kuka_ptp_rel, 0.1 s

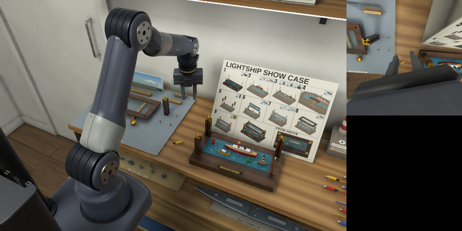R joints 4 43 74 0 62 -27, 572 -38 159, 0 -1 -100, 39 -92 1, 33. Torso joints 575. Base. Camera -265 -458 877, 65 39 -66, 47 -88 -6

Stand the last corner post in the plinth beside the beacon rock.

PTP_REL {A1 -2.83, A2 0.46, A3 -0.70, A4 -0.04, A5 0.13, A6 7.30}
GRIP(35.7)
